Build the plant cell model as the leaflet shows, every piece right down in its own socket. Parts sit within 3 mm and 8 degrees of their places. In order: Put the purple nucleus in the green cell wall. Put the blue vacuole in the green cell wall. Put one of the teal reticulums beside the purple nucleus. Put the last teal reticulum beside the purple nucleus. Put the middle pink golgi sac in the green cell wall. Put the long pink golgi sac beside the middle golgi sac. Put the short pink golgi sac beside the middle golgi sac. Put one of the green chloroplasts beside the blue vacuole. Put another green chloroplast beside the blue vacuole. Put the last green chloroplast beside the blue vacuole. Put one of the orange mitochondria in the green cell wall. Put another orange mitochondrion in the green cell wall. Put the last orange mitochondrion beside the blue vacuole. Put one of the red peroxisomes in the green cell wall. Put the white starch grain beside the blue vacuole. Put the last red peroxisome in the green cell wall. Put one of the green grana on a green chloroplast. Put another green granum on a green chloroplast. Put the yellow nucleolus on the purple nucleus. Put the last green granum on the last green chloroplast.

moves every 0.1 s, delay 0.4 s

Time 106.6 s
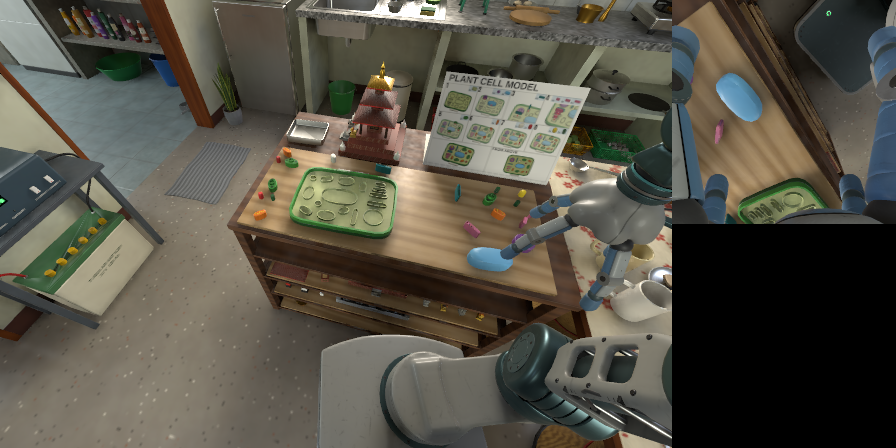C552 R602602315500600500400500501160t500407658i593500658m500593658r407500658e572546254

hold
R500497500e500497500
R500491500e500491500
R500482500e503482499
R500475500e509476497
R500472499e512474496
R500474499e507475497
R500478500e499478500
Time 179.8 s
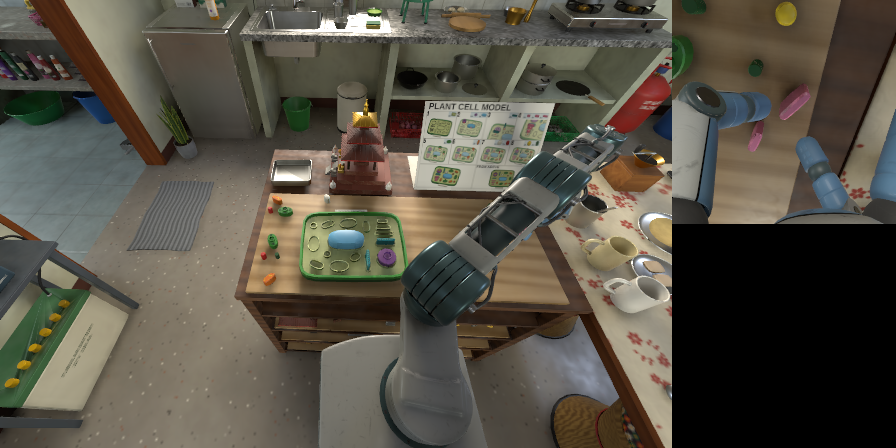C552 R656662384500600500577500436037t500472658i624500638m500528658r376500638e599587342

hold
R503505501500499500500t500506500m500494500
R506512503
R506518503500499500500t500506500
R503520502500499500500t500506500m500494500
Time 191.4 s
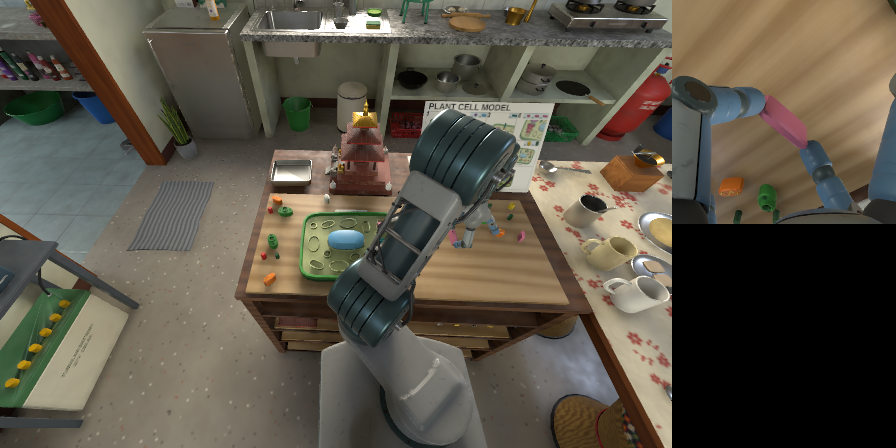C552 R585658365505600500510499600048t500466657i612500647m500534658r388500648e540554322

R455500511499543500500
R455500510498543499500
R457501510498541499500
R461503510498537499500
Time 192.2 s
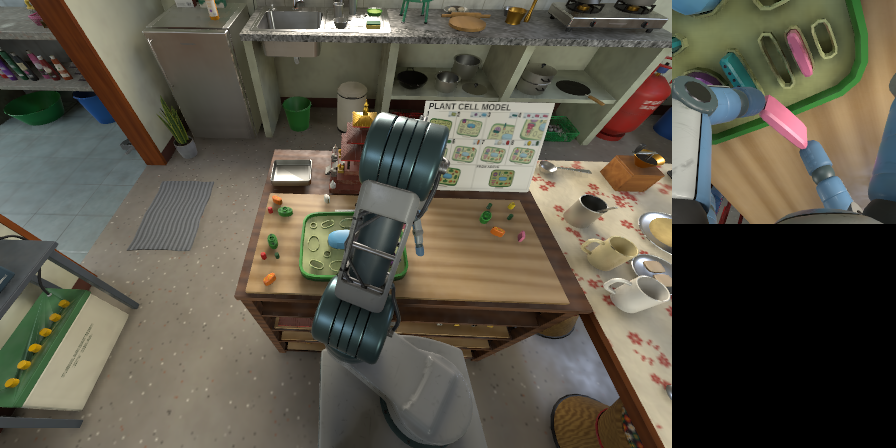C552 R547659374501600492597501523048t500466657i612500647m500534658r388500648e523555323

R499504500
hold
hold
R501502500500501501500
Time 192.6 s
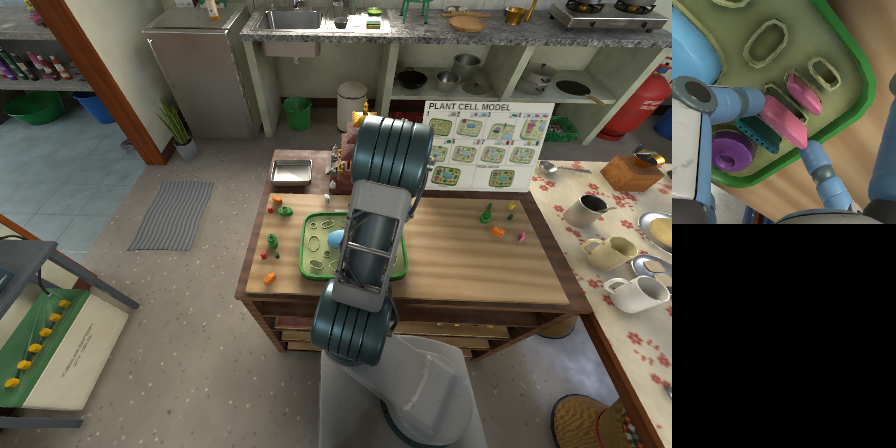C552 R539663376500600491600500498048t500466657i612500647m500534658r388500648e519557326

R500504500
R500506500500501500500
R500506500
R500505500
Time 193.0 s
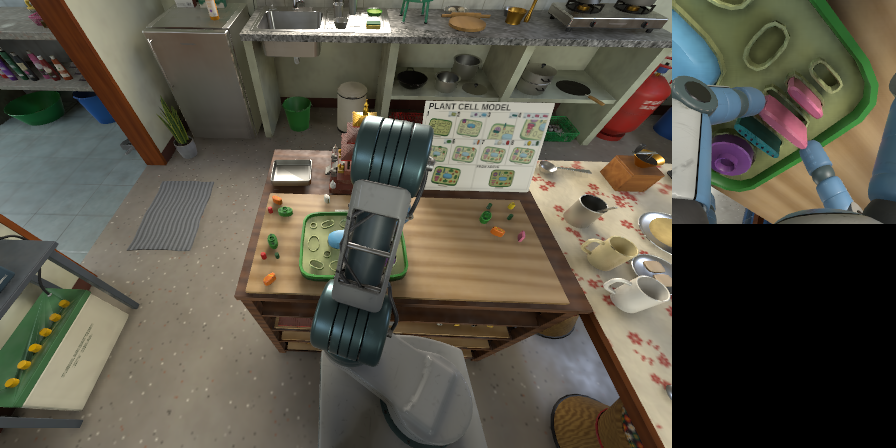C552 R539664376500600491600500499048t500466657i612500647m500534658r388500648e520557327

R501505500
R500505500
R500505500
R500503500
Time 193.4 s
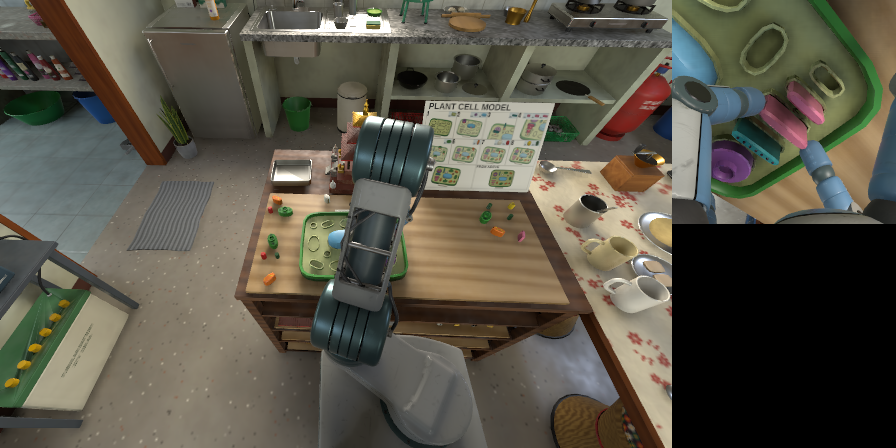C552 R539666376500600491600500497048t500466657i612500647m500534658r388500648e520558328

hold
hold
Rt500501499m500497499
Rt500499500m500499500
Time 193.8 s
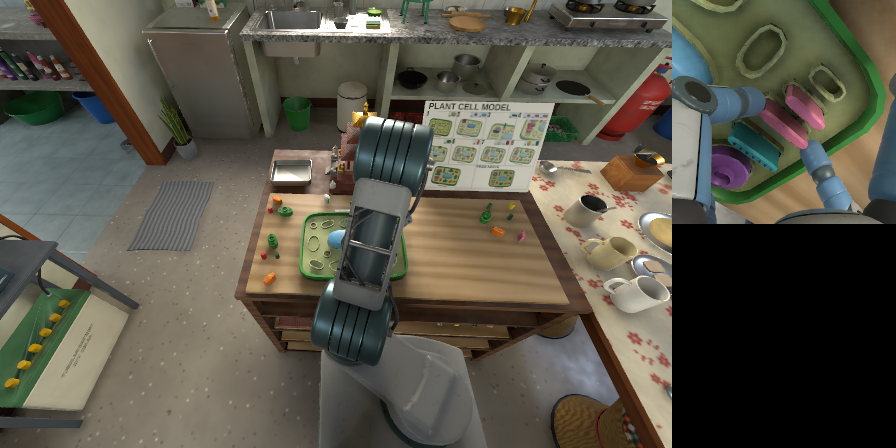C552 R540668376500600491600500497048t500466657i612500647m500534658r388500648e521559329

Rt500498500m500502500
Rt500496500m500504500
R500498500t500494500i503500498m500506500r497500498
R500496500t500496500i507500494r492500494
R500488500i509500493r490500492
R504482500500499500500i508500493r491500493
R522483500501493501500i506500495r494500495
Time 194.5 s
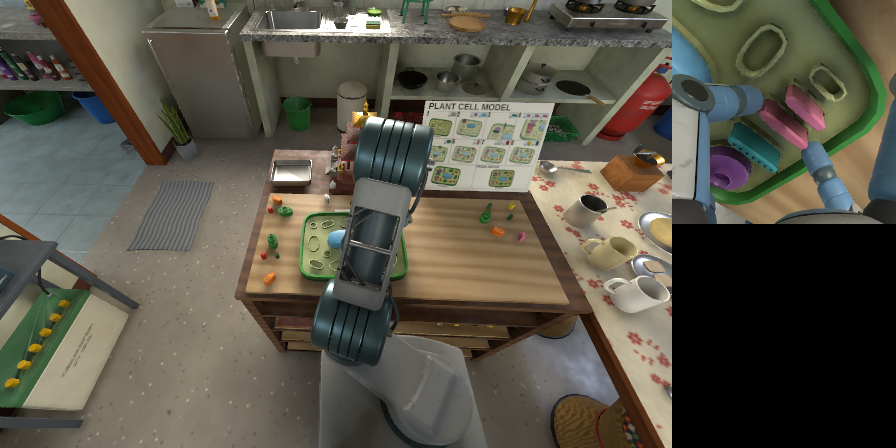C552 R540668376500600491600500497054t500463657i612500647m500536658r388500648e521559329

R543489499501486501500
R559495499501481501500e527503506
R564499499501479502500r499500499e532506508
R565500499501479502500e535508510
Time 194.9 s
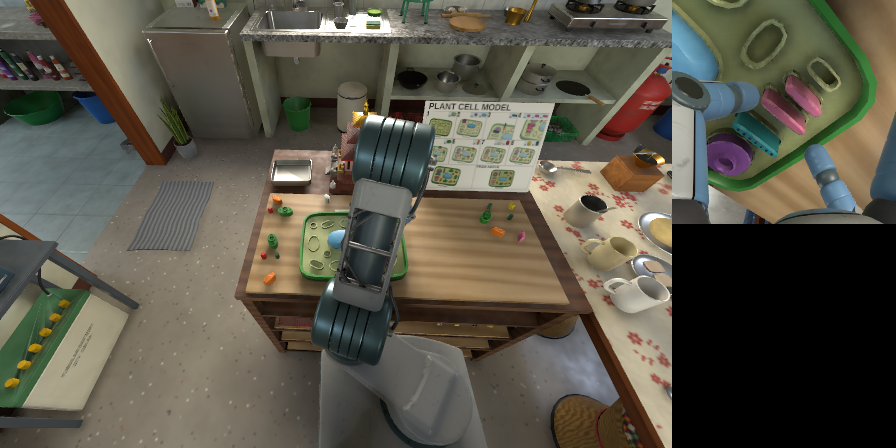C552 R541663376500600491600500499061t500460657i621500640m500540658r379500640e520557327

R567500499501479501500
R566500499502478500500
R565500499502478500500
R566500499502479501500
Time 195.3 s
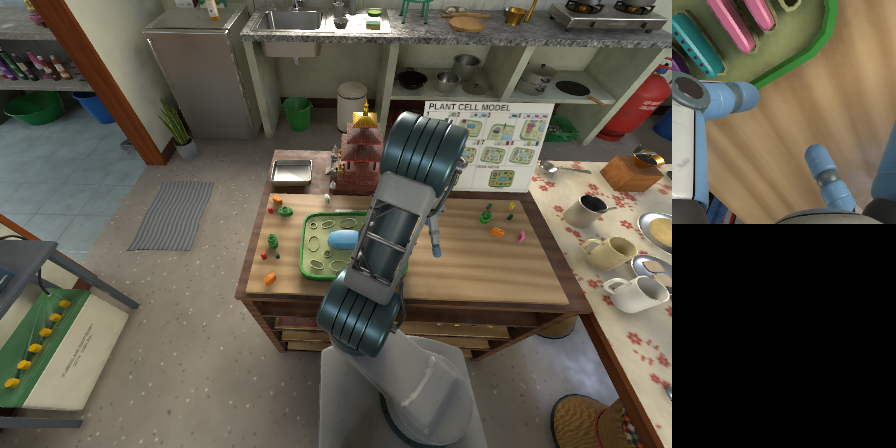C552 R565661376499600493596503527061t500460657i624500638m500540658r376500639e531558328

R566500499502479501500
R566501498502478500500
R565500499502478500500
R565500499502479500500
